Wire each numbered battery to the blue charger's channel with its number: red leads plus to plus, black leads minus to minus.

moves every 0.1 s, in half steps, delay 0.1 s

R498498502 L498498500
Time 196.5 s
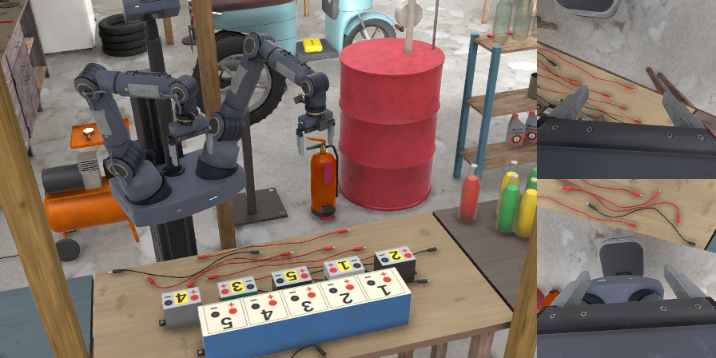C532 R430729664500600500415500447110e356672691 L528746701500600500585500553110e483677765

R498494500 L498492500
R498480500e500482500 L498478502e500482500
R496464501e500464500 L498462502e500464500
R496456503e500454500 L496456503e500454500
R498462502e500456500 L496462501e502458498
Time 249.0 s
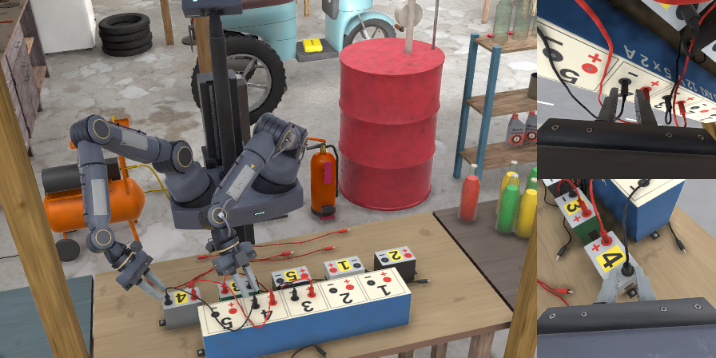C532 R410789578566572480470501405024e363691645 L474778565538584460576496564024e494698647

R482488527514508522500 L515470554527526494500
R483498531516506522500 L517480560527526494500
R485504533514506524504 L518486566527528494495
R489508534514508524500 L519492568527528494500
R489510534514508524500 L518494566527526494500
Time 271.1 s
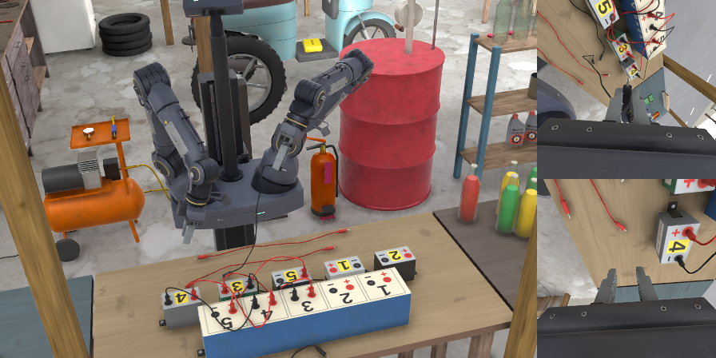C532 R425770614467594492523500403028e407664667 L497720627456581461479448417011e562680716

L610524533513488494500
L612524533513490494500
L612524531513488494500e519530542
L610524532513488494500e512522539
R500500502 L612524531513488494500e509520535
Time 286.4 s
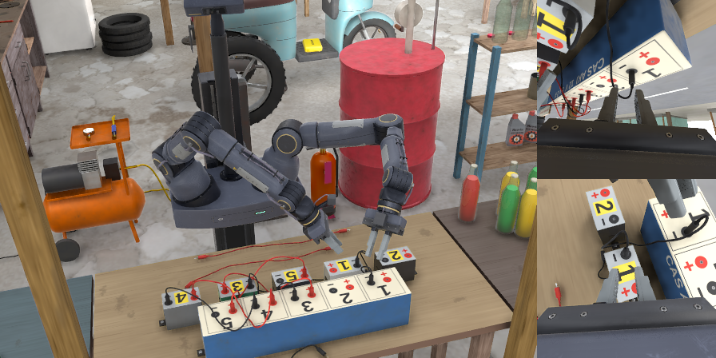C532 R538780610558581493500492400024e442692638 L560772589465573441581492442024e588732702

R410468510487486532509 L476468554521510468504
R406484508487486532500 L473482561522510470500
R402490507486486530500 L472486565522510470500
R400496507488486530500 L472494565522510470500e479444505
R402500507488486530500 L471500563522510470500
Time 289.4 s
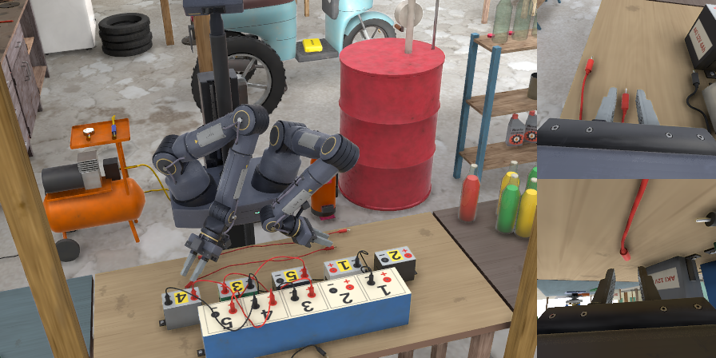C532 R421809617451565442576500435033e476700669 L535809656580557519523499403028e542719645

R498518500 L498516500
R498534500500500500467 L500532502500502500472
R498534500 L500534502
R498524502 L501522504
L498510502
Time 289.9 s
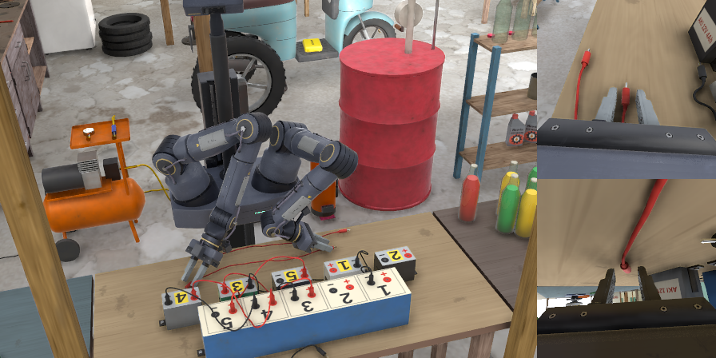C532 R421815616450565442576500435033e478706667 L536815656580557518522500403028e541723643

R500504502
hold
hold
hold
R509480503499502496500e495476519 L498484498
R519460503499506492500 L495468497499500504500
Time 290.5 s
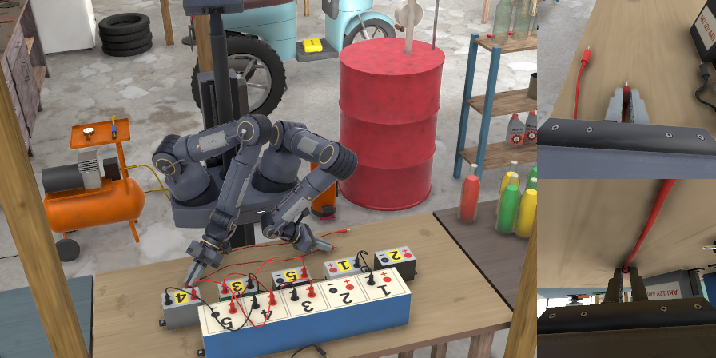C532 R421816616450564442576500435011e479707666 L536816656580557518522499403011e540724643

R535450505498514484500 L498452490496498511500
R549456503496520476500 L505448481491494518500e544432548
R559464499498522472500 L510448472489492520500e552432559
R562466496497524470500 L513446468487492522500e551430567
R564468496497524470500 L515448465487494522500e543434570
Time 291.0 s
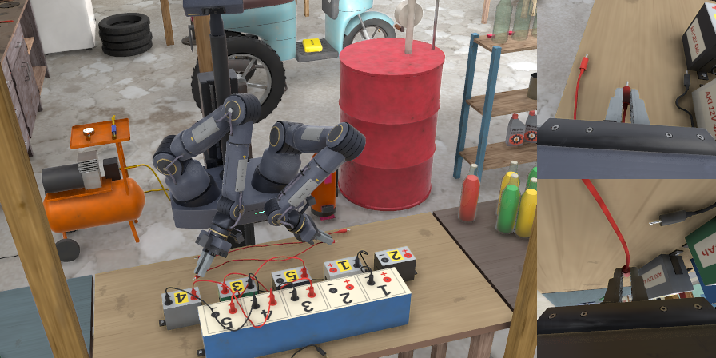C532 R432806617454571447566487426011e468690670 L537805652572567517526497403011e548710652

R566470496495524470500 L517448465487494522500e540438575
R568470496495524470500 L519450463488494524500
R566470496497524470500 L519450463488492524500
R568470496497524470500 L519448463486492524500
R568472494497524470500 L517448463485494523500
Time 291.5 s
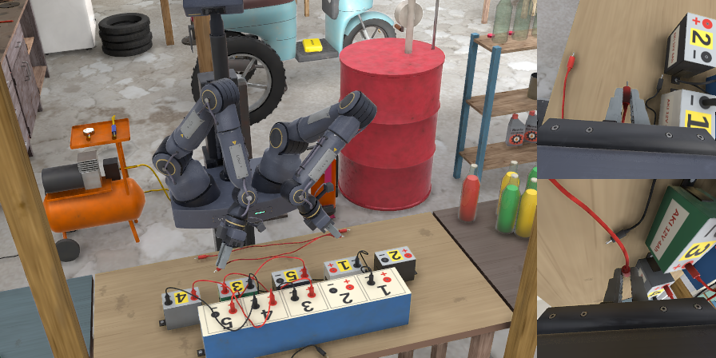C532 R449798615464581454543470415011e454678667 L541792642555582513533492406011e558695671

R568470494495526470500 L517448463487494522500
R566470494495524470500 L515450463489492522500
R568470494497524470500 L517448463488492524500e516484550
R568472496497524470500 L517450463488494524500
R566470494497524470500 L518452461487494522500
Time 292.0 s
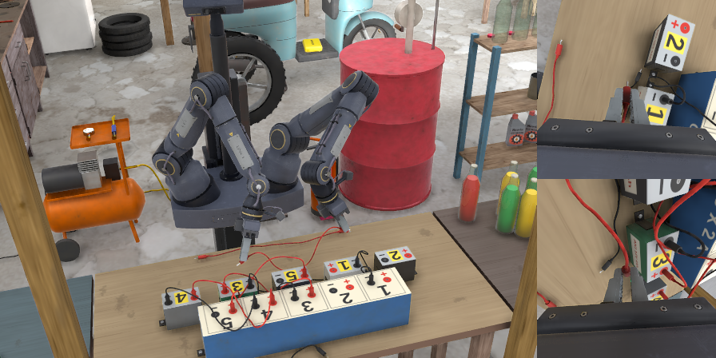C532 R466791614475587458516460410011e448674666 L546780633538592506540490409011e561687687

R566468494496522472500 L518454459487492522500
R568468494495524470500 L519456455487492522500
R570470495495524470500 L523462452486494524500
R568470494497524470500 L524468448486494524500
R566468494497524470500 L526474445487492522500
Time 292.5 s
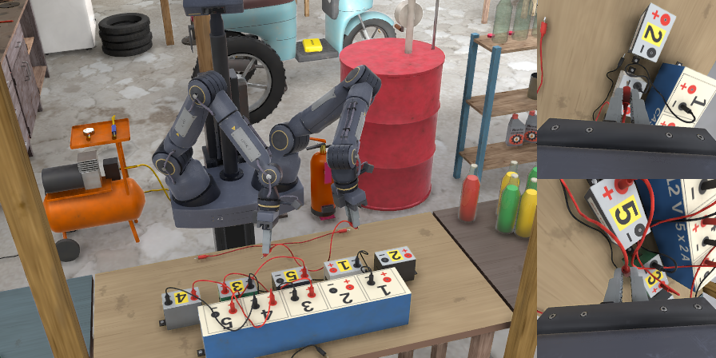C532 R486782612491591459482458411011e447673668 L552767620515599496549489414011e564686695

R568468492497524470500 L526480443487492522500e526536486
R569470491495524470500 L530486443487492522500
R570472493495522470500 L530492445487494522500
R572474493495524470500 L529494441486494524500
R569478491497524470500 L529498441485492523500
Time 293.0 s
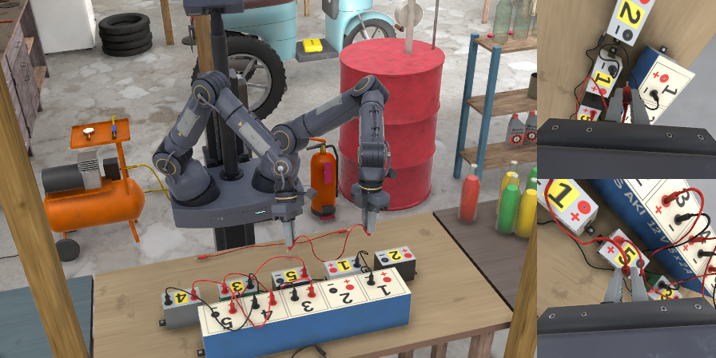C532 R503776610504590457455463419011e449674669 L559763607496599486556491418011e570695691

R571482491497524470500 L529502441487492522500
R571490491495524470500 L525508441487494522500
R571498491495524470500 L526516443487494522500
R564516494495522470500 L523528452485492523500
R554534494495524470500 L516540461486492524500e522570482
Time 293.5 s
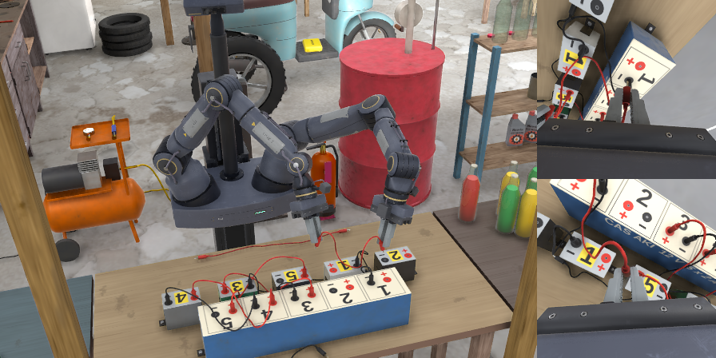C532 R524772607519585451428478434011e458679673 L568765589475593473563495423011e575708683

R536552496497524470500 L508550476487492522500
R522560497497522470500 L502554488489494520500
R508558499496518476500 L497544494492496513500
R500548500498512484500 L496532499495498507500
R496526501499506492500 L496516501
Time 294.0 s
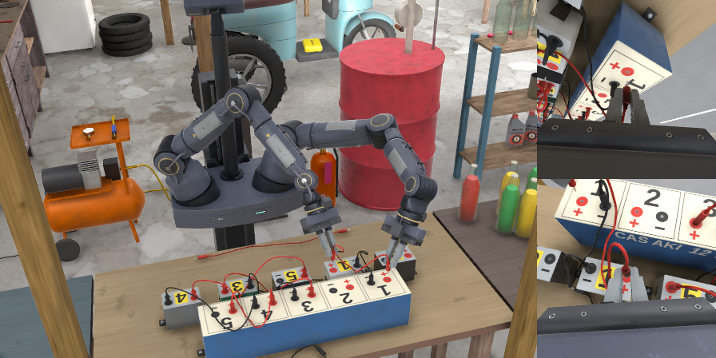C532 R534783605529578445414496449011e472690680 L571776583461584463568499427011e580722682

R496508501 L496504503
L496498503500500500500
hold
hold
R496504503 L498502500
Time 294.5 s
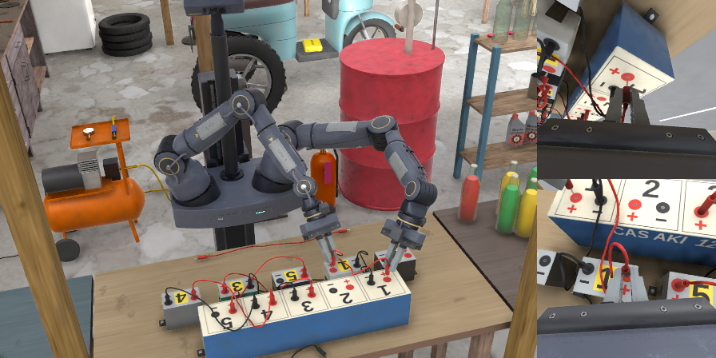C532 R534789605530576443412500453011e474692682 L570779583459583461569500427011e580724683

R496508503 L498508500
R498512500 L498510500
R498512500 L498512502
R494520501502500502500 L499518504
R492526503503500504500 L499524506504500497500
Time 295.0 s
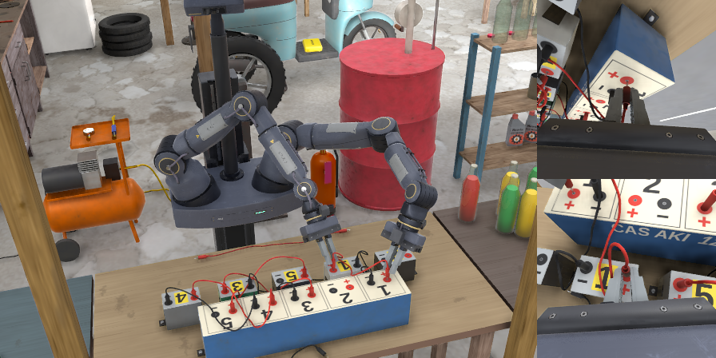C532 R534791605530576443412500453011e475694682 L571782582459583461569500427011e581725682

R490532504503502506500 L499532506
R488534504505502505500 L499536508506500497500
R486530504 L499534508
L499528508
hold
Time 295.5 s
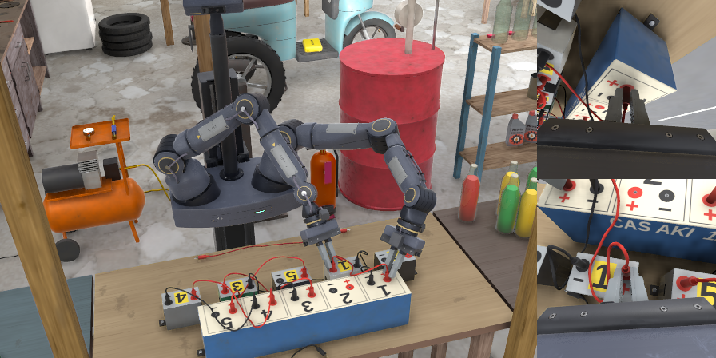C532 R534794605530576443412500453011e477696681 L570785583459582460569499428011e581727682

hold
R492512503503502504500 L499512504506502499500
R496498503500500502500 L498498502502500500500
R496496503 L498496502
R496496503500500500500
hold
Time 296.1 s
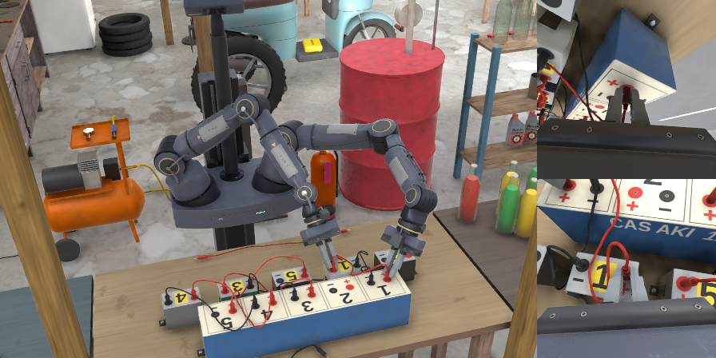C532 R534794605530577443412499453011e477696682 L571785583459582461569500427011e581727682

hold
R496496503500500500513 L498496502500500500513
R498498502 L498498502
hold
hold
hold
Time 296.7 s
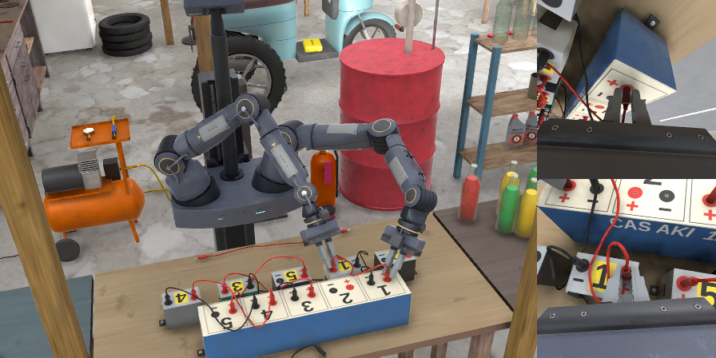C532 R534794605530576443412500453021e477696682 L571785583459582461569500428021e581726682

L496498501
hold
hold
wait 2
R493484509 L504478510500502498500
R486468516 L509458521501504494500e502480510
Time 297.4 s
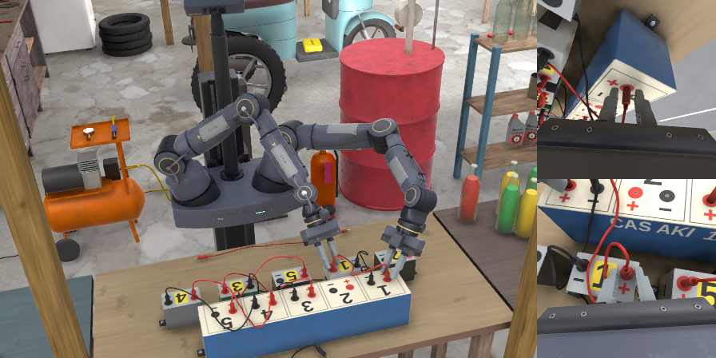C532 R534794605530576443412500453024e477696682 L571785583459582461569500428024e581726682

R471456525502498502500 L503446530506508485500
R456456527507496505500 L489448536510514476500
R437470524514494510500 L471458537512518470500
R422490518518492513500 L459468539511518468500
R417508511518492513500 L452480540512518470500
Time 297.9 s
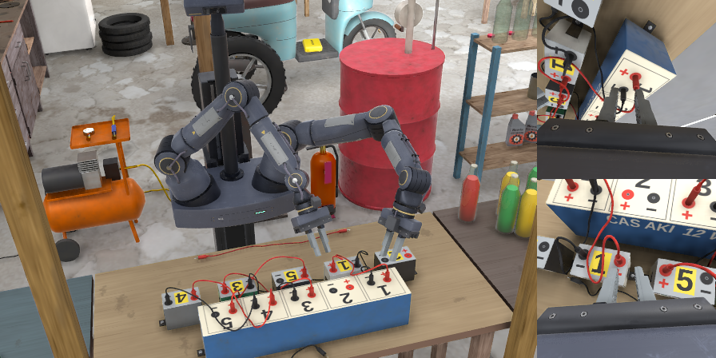C532 R525785611529580447413499451024e467684682 L570774590469590469561494421024e579714686

R416518507518492513505 L450486542512518470504
R416524505519492515500 L450492544512520470500
R417524503519492515500 L450494544512518470500e476458502
R418526505521492515500 L450498542512518470500e475464498
R418524505520492513500 L450498542512518470500
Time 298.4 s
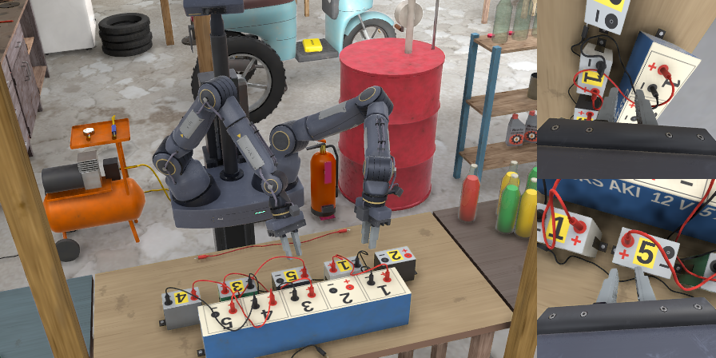C532 R504790612521591464417496444026e452677666 L557771600492598482545488411028e572700688

R415524503518492513500 L450498542512518470500
R415524503518492513500 L448498542512518470500
R418524505518492513500 L450498542512518470500
R418524505518492513500 L450498540512518470500
R416524505519490515500 L448500541512518470500
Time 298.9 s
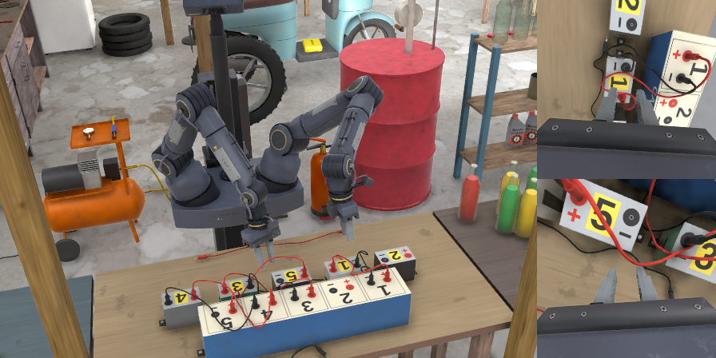C532 R482796613511598481422497437029e438676652 L544771611517598491526487404028e564690685

R417524503519490515500 L450504540512518470500e471492468
R415526503519492515500 L452510542512518470500
R420526504518492513500 L453514538512518470500
R426528503518492513500 L453520536512518470500
R434532502516494512500 L455526535512518472500
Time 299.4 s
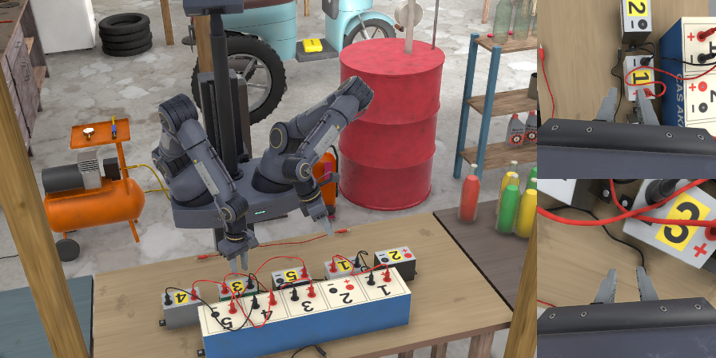C532 R463803614500600497428498431029e426680642 L533772620540592496508492401028e555687677

R456532503509496509500 L464530530509514478500
R478528503505498505500 L473528522506510485500
R494516503502498502500 L486516512503504491500
L495506507
hold
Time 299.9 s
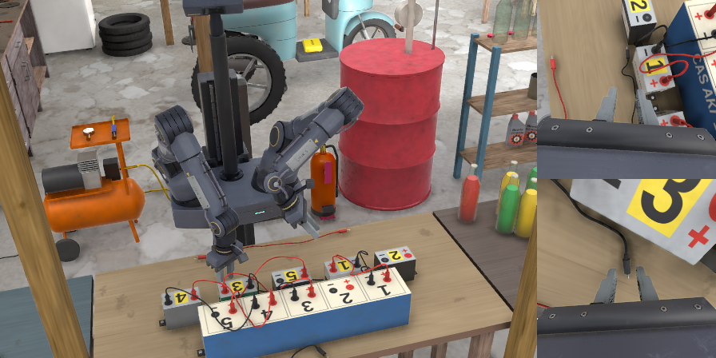C532 R451810614492599507431500428029e425685636 L524779627557582496495499400028e547691665

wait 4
R500500502
hold
hold
hold
R498518502
R498536502500500500471
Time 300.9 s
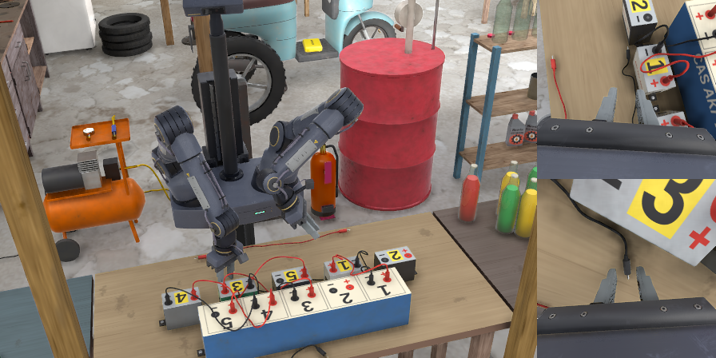C532 R451811614492599507431500428029e425685636 L524779627558582497495500400028e547691665

R498538500 L500500500
R498524500
R498510500
hold
hold
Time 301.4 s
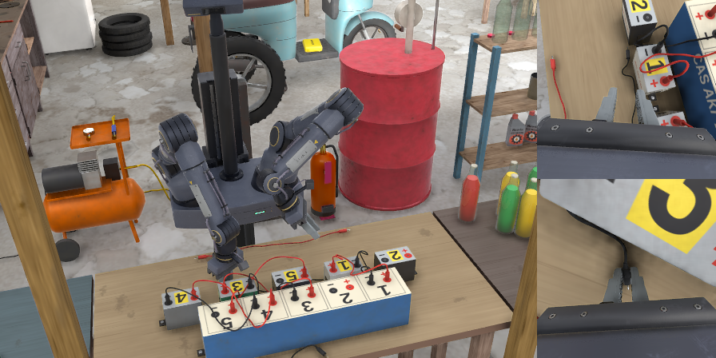C532 R451818614492599507431500428011e427689633 L524779627558582497495500400028e547691665

hold
hold
R496476503500494500500
R491450505500486500500
R464436516500474500500
R436444528500466500500
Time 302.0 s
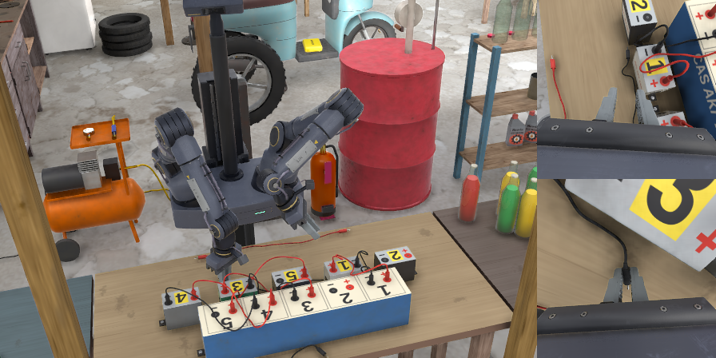C532 R450813614492599507434500424011e425686635 L524780627558582497495500400028e547691665

R410464536500462500500
R401486542500460500500
R399496542500462500500
R397498542500462500500 L496500503500502500500
R397500542500462502500 L482502503500508498500
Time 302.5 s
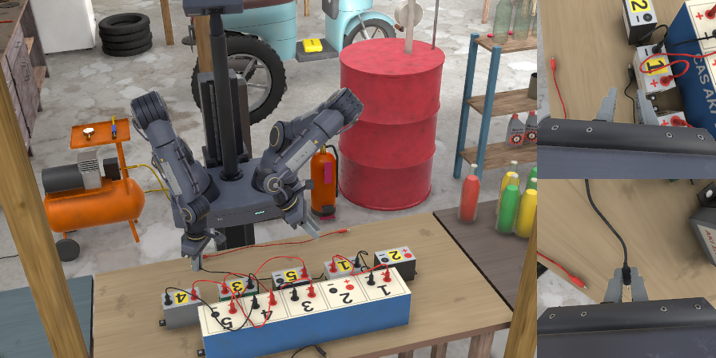C532 R426805624491600503466500406011e408676643 L524780627558582497495500400028e547691665

R403508541500462502500 L468508501499516496500e486512478
R422532532498464500500 L459528498499524494500
R447554522498468500500 L461548498499530494500
R474556512500478502500 L471554498499526496500
R491540507500488502515 L484546500500518498500
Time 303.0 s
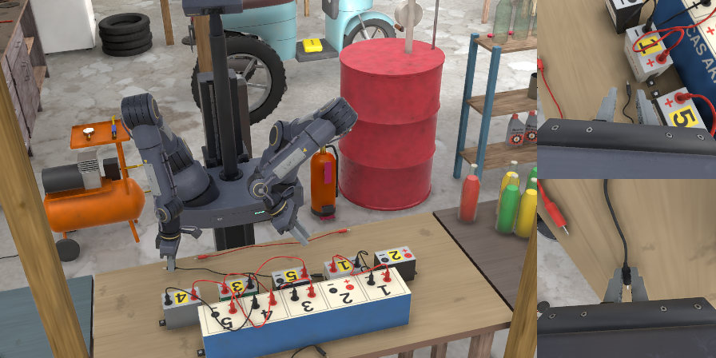C532 R406811631490600500495499400011e401676643 L516785627559579487479500402028e542695658

R499520504500496500500 L492526503
R500506502
L498498502498500500500
hold
L500500502
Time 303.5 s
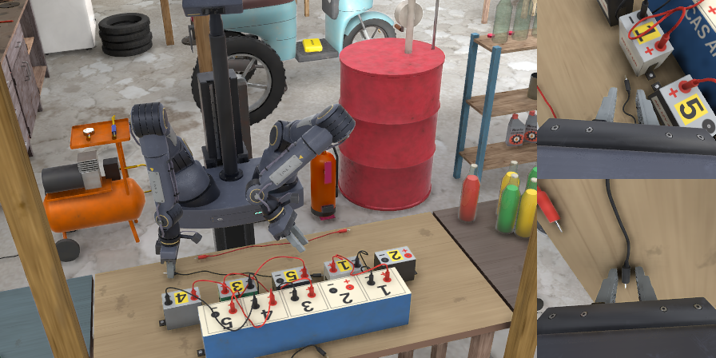C532 R405817632490600500501500400026e408681638 L514792627559579482471499404028e540698654

hold
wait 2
R500486502499500504500 L510498496499498496505
R498474502500502512500 L521498491498498490500
R498472502501504520500 L530500487496496484500
R496476503503506530500 L534506485495494483500e491520483
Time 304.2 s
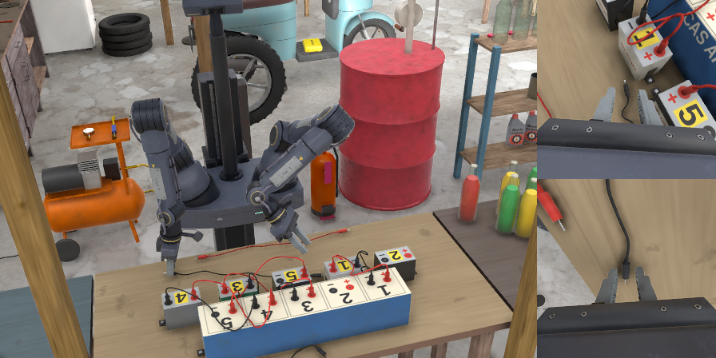C532 R405814632484599500500500400026e408679640 L516792625563576482472500404033e539699654

R498480502501506534500 L530520485495494481500
R498480502501506534500 L525534490495494479500
R498480502501506534500 L516540496494492477500
R500480502501506534503 L506542501494492475500
R504484501502506536500 L502544502494494477500
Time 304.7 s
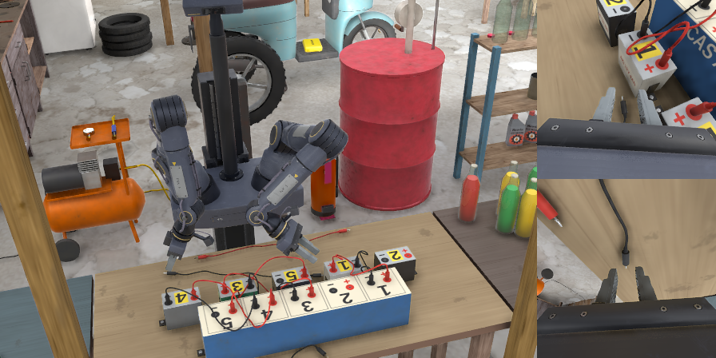C532 R405809632459591503495500400026e421678642 L523798622575564483478500403033e533707646

R504492501503506534500 L503542504495494479500
R502506502502506526500 L503536504496496486500e456534476
R498516502500504516500 L500528502497498492500e463518485
R497512505 L500514502e479510493
R498504502500500502500
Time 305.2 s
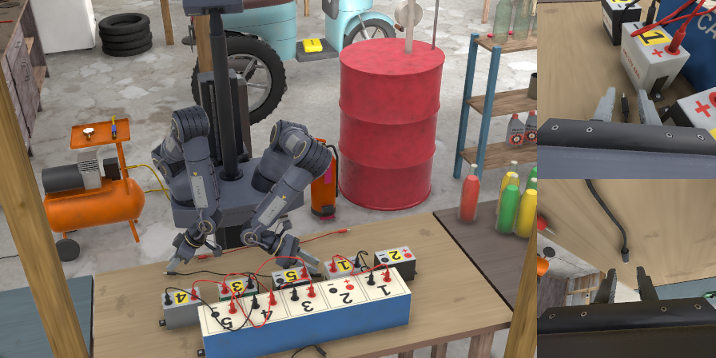C532 R405809632437577507489500401029e436686639 L523809622585550484482500402033e521718638

R500500502
hold
R500502502 L498502500
R500518500 L498518500500498500500
R500534500500502500471 L498534502500498500467
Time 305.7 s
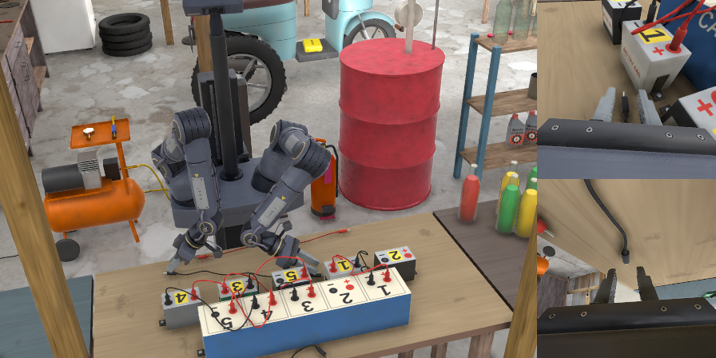C532 R405810632436577507489500401029e437687638 L523810622585550484482499402033e521718638

R500534500 L500532502
R500524502 L500522502
R501512504 L498510502
R500504502 L498504502
hold
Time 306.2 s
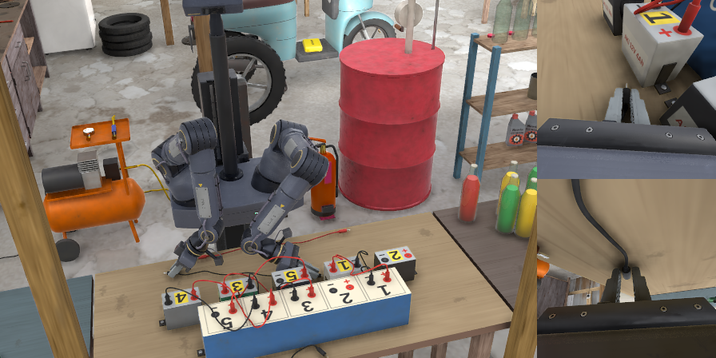C532 R405817632436577507489500401012e441693635 L523816622586549485483499401011e519723636

hold
hold
R508474499498502498500 L496482503500500502500
R517446495493504493500 L492460503501500506500
R533420491486510486500 L490438504500498516500e540438526
R544410485481516481500 L490430504502496526500
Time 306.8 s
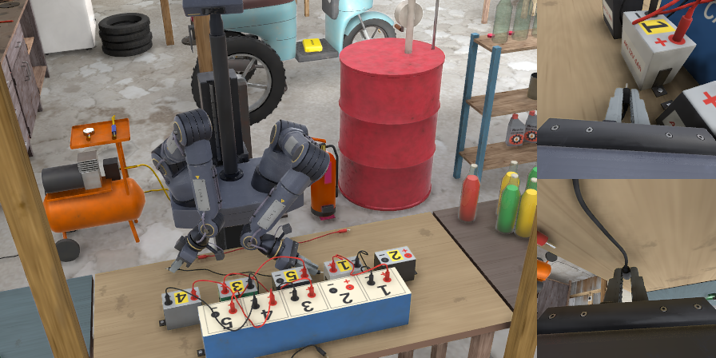C532 R408809631439579506486497401011e437688638 L522811622584552485483499401011e520720637

R554406480480518477500 L494428503503496530500
R555408475480518475500 L494426503501496530500
R559406473478520475500 L494424503501496532500
R561408474478520475500 L494424503503496532500e561436569
R568414471478520475500 L494424503503496532500e558444572
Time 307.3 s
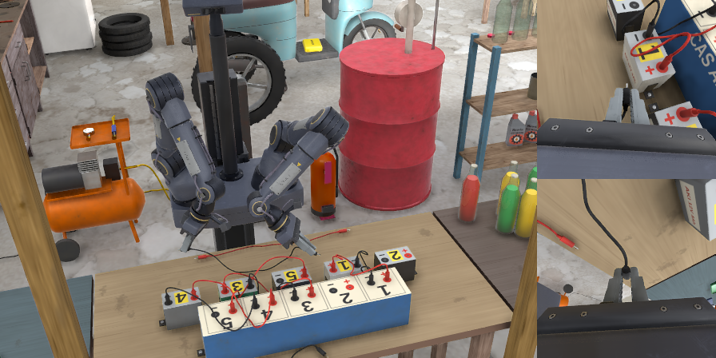C532 R422785625458591498468484407011e418668656 L520791623567574489487497401011e535699651

R578422466478520475500 L498422502501496532500e552446577
R587440460478520475500 L506426501501496532500e547450582
R597458457476518475500 L516430500501496532500e545460582
R604476454476518475500 L534444495503496532500
R606490451478518475500 L551464492503498532500
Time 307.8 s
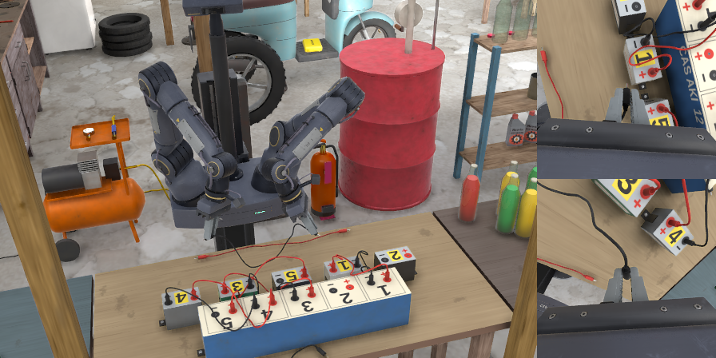C532 R445769615478596484448475419011e412663666 L522772623543590492492495400011e548685672

R607496449478520475500 L566484492501498532500
R606498451478520475500 L569498491501496530500
R604498452476518473500 L571506491501496530500
R604498450476518473500 L569510491501496532500
R604498452478518475500 L569510491501496530500e547534529
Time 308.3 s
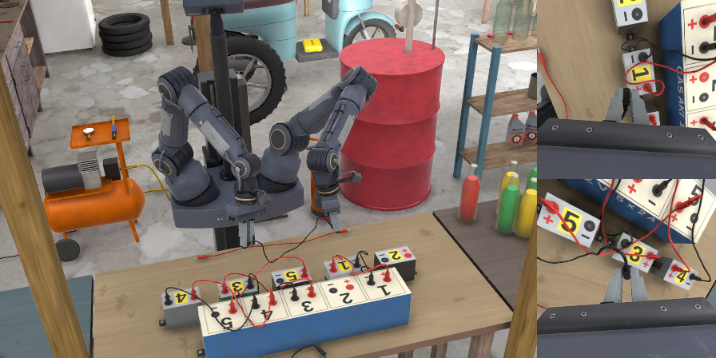C532 R473768601496594467428474435011e426667663 L540770620515599494496495400011e560684689

R604498452478518475500 L568510492503496530500
R604496450476518473500 L568512492503498532500
R604496450476518473500 L567512490501498532500
R604494450476520475500 L567512490501496532500
R603496448476520475500 L568514492501496530500
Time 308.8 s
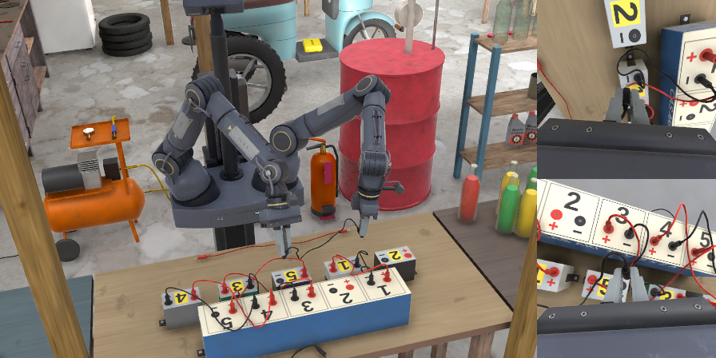C532 R502767588509585449413481453011e445674662 L558773617486599496501496400011e572695695

R600498450476518475500 L564520492503496530500
R598504450476518473500 L560528493503496530500
R586524456478518475500 L545542493503496530500
R573544462478518477500 L532552495500498528500
R543552477483512482500 L514550498501498520500
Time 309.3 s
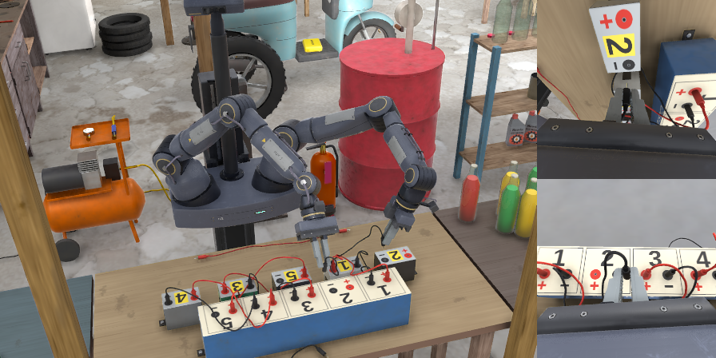C532 R525769576515572432405493470011e467690665 L573780615461592497505498400011e580712693

R513548492488508488500 L502538500500498512500
R496530499 L494520501
L496508503
hold
L498498502
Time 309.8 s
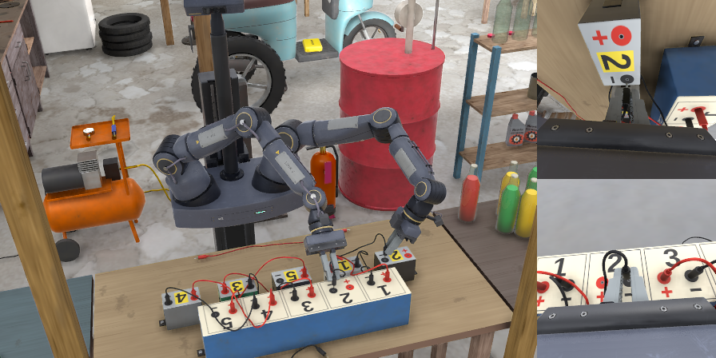C532 R531779573517564425403500478011e477702669 L575789614451587496506499400011e583721691

hold
hold
R496498501 L498496500
R494498501 L496496501e501508496
Le502508498
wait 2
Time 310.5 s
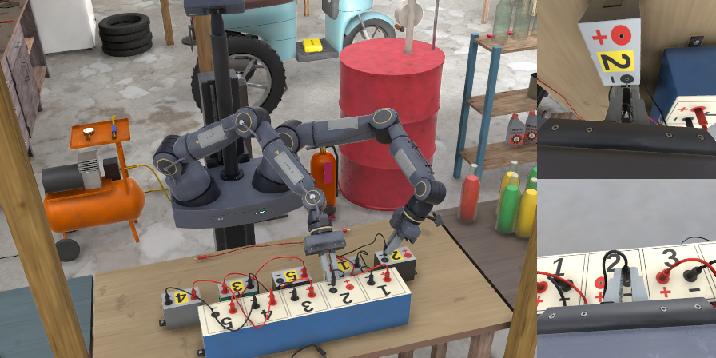C532 R531779573517564425403499478011e477702669 L575789614451587496506499400011e583721691

R498504502 L498502502
R498510502 L498508502
R498512502 L498512502
R496512503 L498512500
R494518501502500500500 L498516502502500500500
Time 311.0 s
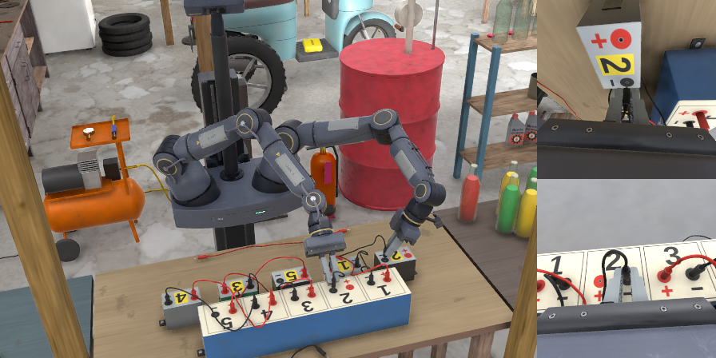C532 R531781573517564425403499478011e478703669 L575791614451587496506499400011e583722691

R492526501502502502500 L499522504502500498500
R490534504505502503500 L499528504
R490538504507502503500 L499530506501500496500
R490536504 L499528506
hold
